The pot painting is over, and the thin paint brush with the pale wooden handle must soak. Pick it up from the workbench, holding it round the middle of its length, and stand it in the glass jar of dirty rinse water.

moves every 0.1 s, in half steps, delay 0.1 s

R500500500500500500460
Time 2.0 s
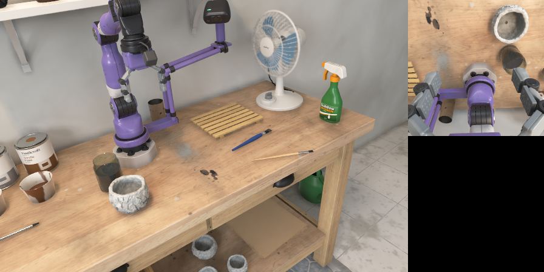C531 R458564420500600500415500447082

R509504495499498498460
R522512488498494499460
R544526480493486498500
R567538472490478494500
R585548471489472490460
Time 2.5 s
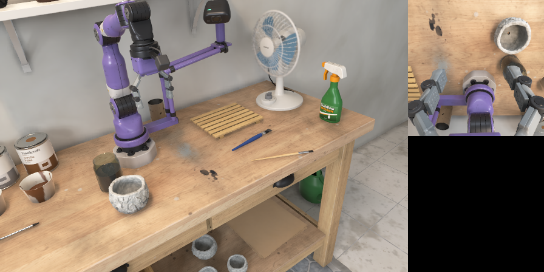C531 R465568417502600496420499440062

R599554476489470489481
R604558485489470489500
R605560497489468489500
R605560505489466489500
R603560514491466488500
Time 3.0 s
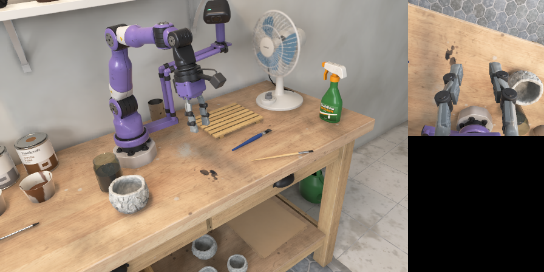C531 R492584412512599489440499420032

R599562523490468486500
R597562530492468486500
R595562539494466485500
R591564548496464485500
R585564554496466485500
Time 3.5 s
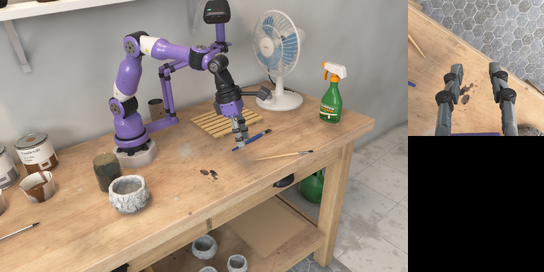C531 R520602421527596488468497405032

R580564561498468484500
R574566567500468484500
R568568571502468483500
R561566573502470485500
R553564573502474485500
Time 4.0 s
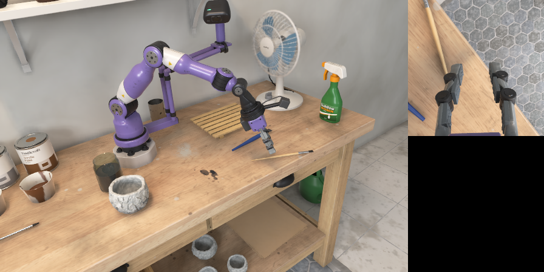C531 R540620438542591498498499400032

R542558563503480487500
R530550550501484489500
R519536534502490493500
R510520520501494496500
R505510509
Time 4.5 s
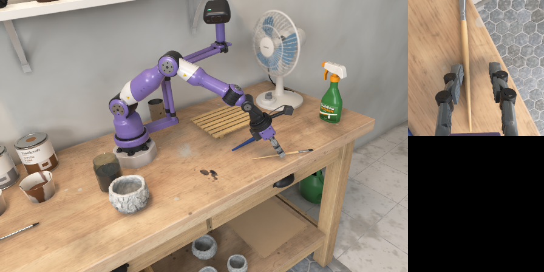C531 R549634452549587506513500401032

hold
hold
R500498500
R500490508
R504482522501502498500
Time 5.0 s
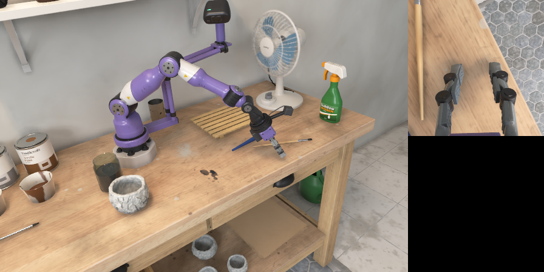C531 R550634453550587506513500401032

R506482540500502494500
R508486552500504494500
R510500551502504493500
R511516543502502493500
R509520525
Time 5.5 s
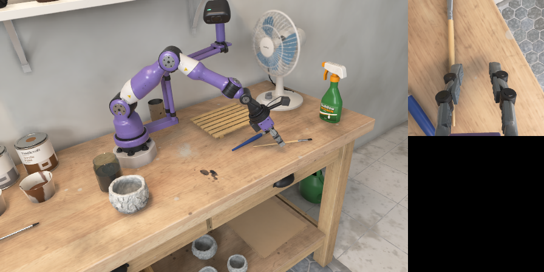C531 R552632465555584506511500401032

R505514509
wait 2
R500500500
hold
R501500502
R503502512499502498500
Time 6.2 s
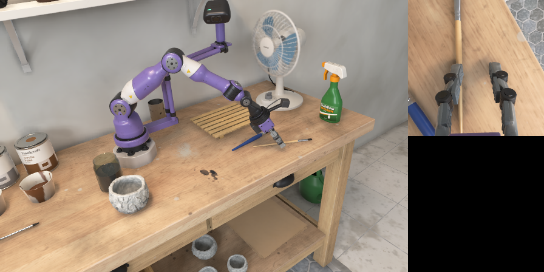C531 R553634467555583506510500401032

R508506521
R511512524
R510516522500502500500
R506514515
R504510507
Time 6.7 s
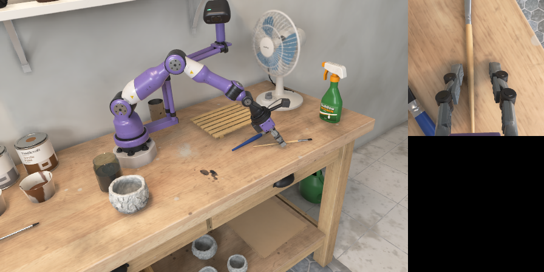C531 R555637472556583505509500400032

R502506501
hold
hold
R500500500500500500468
hold
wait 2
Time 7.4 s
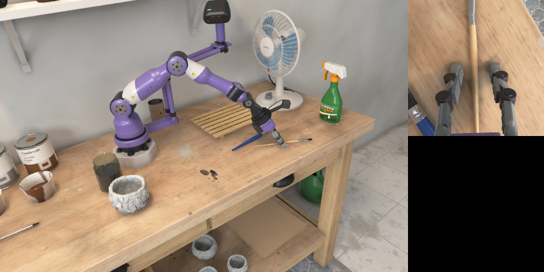C531 R556638473556583505509500400032

hold
hold
hold
hold
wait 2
R492486494498502499500
